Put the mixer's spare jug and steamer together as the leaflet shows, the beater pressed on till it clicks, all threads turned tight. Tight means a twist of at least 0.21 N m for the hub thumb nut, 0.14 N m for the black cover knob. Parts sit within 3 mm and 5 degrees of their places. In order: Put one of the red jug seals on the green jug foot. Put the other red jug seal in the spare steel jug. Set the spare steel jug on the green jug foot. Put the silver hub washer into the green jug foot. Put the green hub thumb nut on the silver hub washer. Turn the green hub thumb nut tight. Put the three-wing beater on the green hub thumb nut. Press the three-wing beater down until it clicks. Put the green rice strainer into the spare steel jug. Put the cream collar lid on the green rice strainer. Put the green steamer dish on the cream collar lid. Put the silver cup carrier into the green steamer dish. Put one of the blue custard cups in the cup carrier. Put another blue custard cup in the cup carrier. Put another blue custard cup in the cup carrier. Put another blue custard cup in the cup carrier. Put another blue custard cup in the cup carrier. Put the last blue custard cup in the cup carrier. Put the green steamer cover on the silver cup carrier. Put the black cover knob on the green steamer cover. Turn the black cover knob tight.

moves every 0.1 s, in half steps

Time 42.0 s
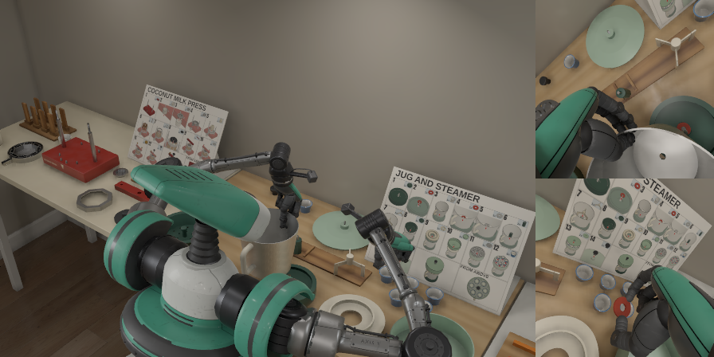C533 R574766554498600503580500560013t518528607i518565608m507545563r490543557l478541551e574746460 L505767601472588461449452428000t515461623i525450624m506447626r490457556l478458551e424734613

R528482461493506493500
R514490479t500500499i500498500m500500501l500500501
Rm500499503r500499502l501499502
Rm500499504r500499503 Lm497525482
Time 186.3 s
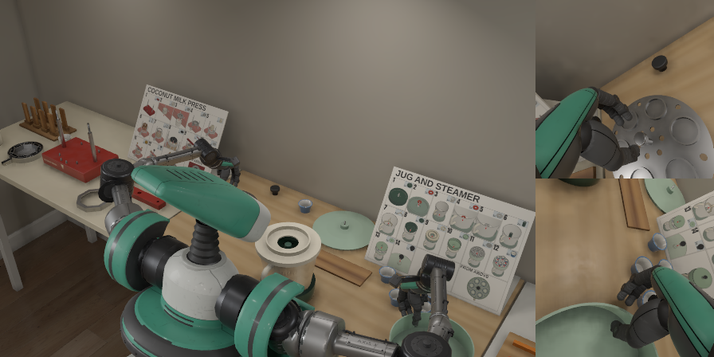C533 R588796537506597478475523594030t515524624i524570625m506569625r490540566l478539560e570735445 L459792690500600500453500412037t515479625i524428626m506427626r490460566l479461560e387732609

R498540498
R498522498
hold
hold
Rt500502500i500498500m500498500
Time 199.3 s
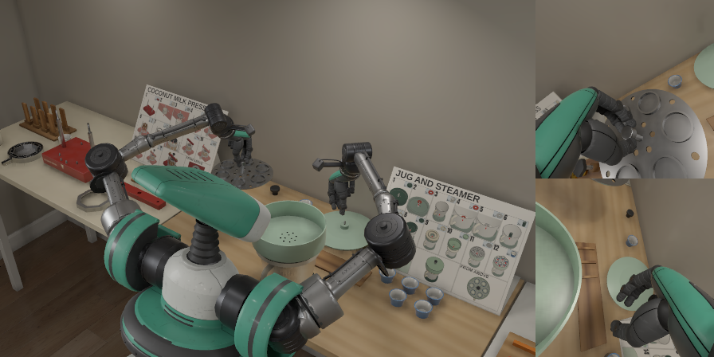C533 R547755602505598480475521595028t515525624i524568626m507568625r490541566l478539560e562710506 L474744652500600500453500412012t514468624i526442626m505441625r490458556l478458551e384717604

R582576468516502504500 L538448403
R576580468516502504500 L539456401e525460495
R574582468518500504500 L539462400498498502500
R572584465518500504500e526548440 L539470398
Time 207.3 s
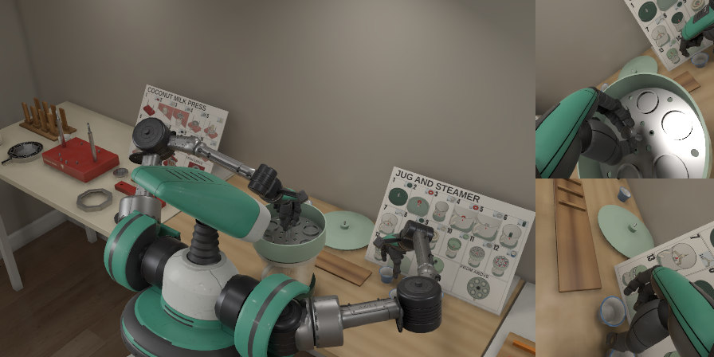C533 R582795588500600499475501597041t515509625i515585625m506544574r490540566l479539560e575734485 L508751580500600500449500414014t515469624i524440626m506440626r491460563l479461557e420695600

L500488500t501485495r500500497l500500497
Lt502484495i498508497m500509496r500500497
Lt501486496i498507497m500508496r500500497l500500498
Lt501484495i498508497m500509496r500500497l500499498
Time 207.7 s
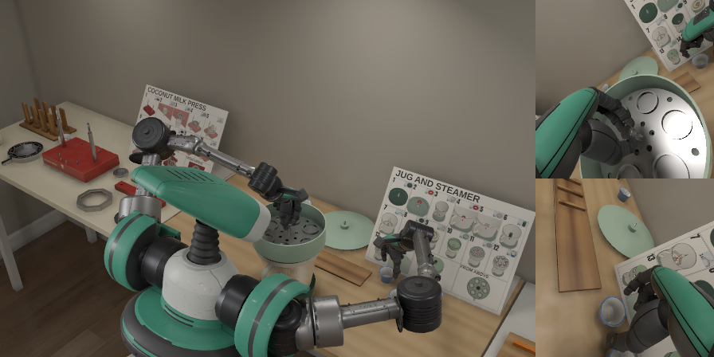C533 R582795589500600499475501597041t515509625i515585625m506544574r490540566l479539560e575734485 L508750580500600500449500414014t515469624i524440625m506440626r491460559l479461554e420695599

L500496500t502481494i498509497m500510496l500499498
Lt502479493i498510496m500511495r499499498l500499498
L498496498502496500500
L498496498504492498500r500499499l500499499
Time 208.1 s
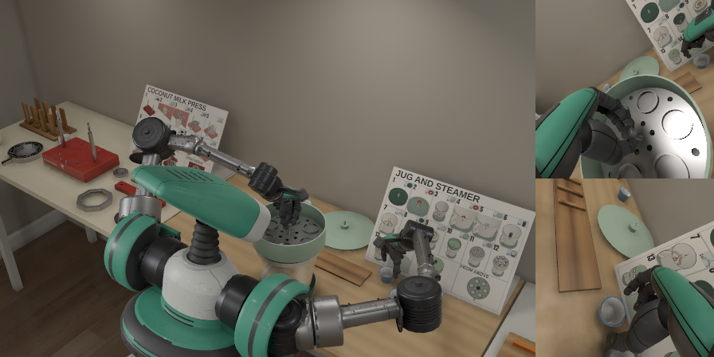C533 R582795589500600499475501597041t515509625i515585625m506544574r490540566l479539560e575734485 L508749580500600501450501413013t515468624i524440625m506440626r490459557l478459552e420695599

L498498498504490498500r500498499l500499499
L498500498502492500500
L500504498
L500508500t501484495i499508497m499508496
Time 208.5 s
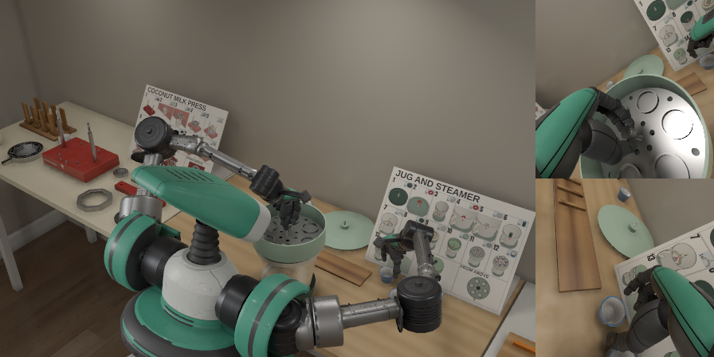C533 R582795589500600499475501597041t515509625i515585625m506544574r490540566l479539560e575734485 L508750580500600502454502411013t515468624i524440625m506440626r490458556l478458551e422694598

Lt500495499i500503499m500503499
Lt500501500i500499500m500499500
Lt500501500i499498500
Lt500501500i499498500m500498500
Lt500502500i500498500m500498500
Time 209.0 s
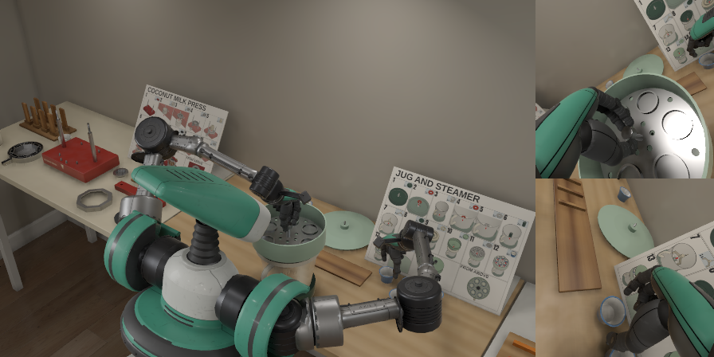C533 R582795589500600499475501597041t515509625i515585625m506544574r490540566l479539560e575734485 L508751580500600502454502411019t515471625i524438625m506437626r490458556l478458551e422694598

Lt500505500i500494500m500493500r500501501l500501501
Lt500506500i500494500r500501502
Lt500503500i500495500r500501506l501502505
Lm500499499r500501505l501501504
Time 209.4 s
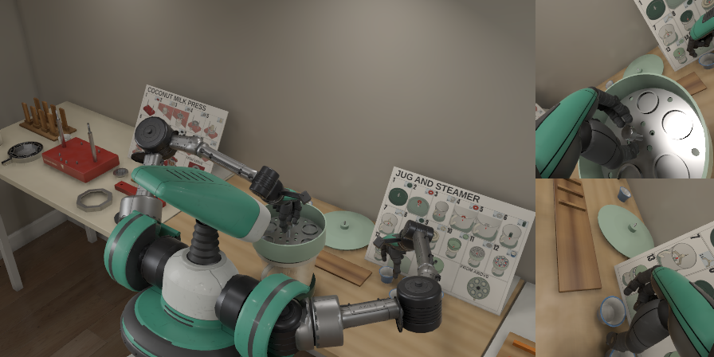C533 R582795589500600499475501597041t515509625i515585625m506544574r490540566l479539560e575734485 L508751580500600502454502411030t515476625i524431625m506431626r490459560l479460555e422694598

hold
Lr500500502l500500502
Lr500500502
Lr500500502l500500502
Lr500500502l500500502
R500502500 Lr500500502
R496512504
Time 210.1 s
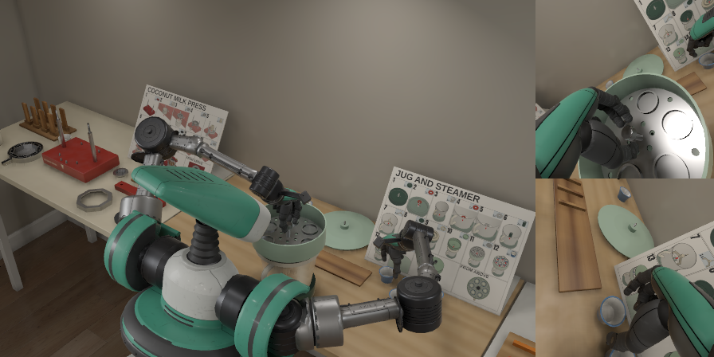C533 R582795589500600499475501597041t515509625i515585625m506544574r490540566l479539560e575734485 L508751580500600502454502411030t515476625i524431625m506431625r490460565l478461559e422694598

R493524505502500500500 Ll501500501
R494530503
R496528502
R498516500 L500500498
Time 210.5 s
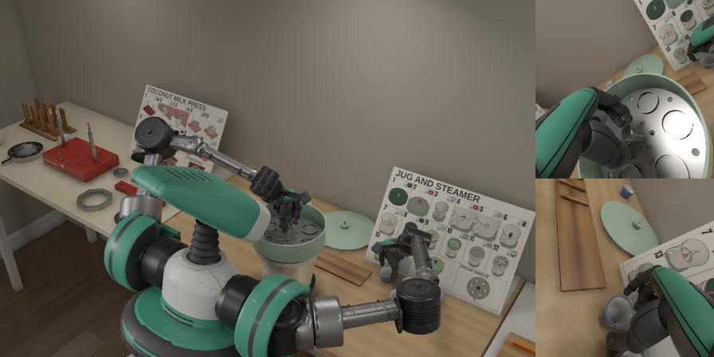C533 R581801589500600500475500597041t515509625i515585625m506544574r490540566l479539560e575736486 L508751580500600502454502411030t515476625i524431625m506431625r490460566l479461560e422694598

hold
hold
R500500500t500504500i500495500
hold
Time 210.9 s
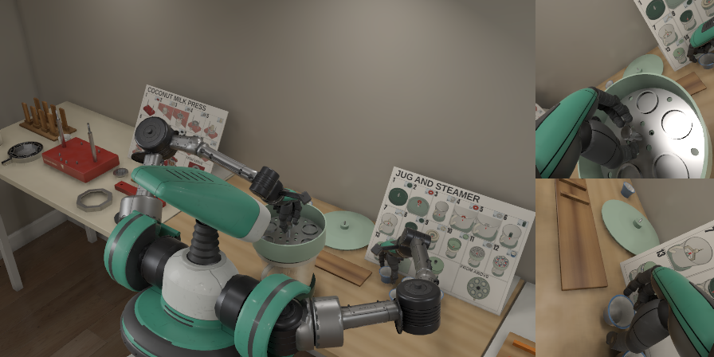C533 R581802589500600500475500597038t515511625i515582625m506544574r490540566l479539560e575737486 L508751580500600502454502411030t515476625i524431625m506431625r490460566l479461560e422694598

Ri500495500
Rt500503500i500495500
Rt500503500i500495500
Ri500495500
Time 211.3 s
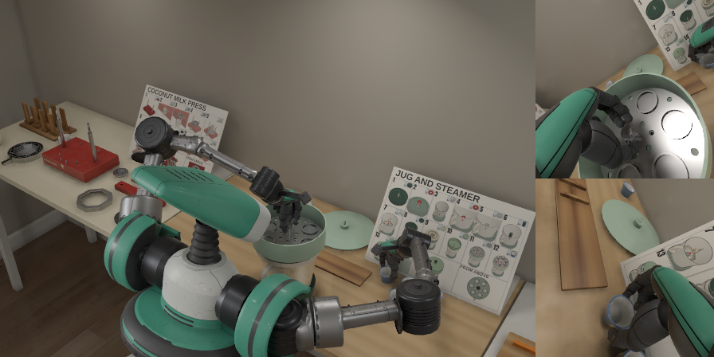C533 R581802589500600500475500597031t515514625i515576626m506544574r490540566l479539560e575737486 L508751580500600502454502411030t515476625i524431625m506431625r490460566l479461560e422694598

Rt501504500i500495500
Rt500504500i499495500
Rt500502500i500498500
Rt500506499i501493499m500500499r500500498l500500499
Rt501511498i502488498m500500497r500500497l500500497
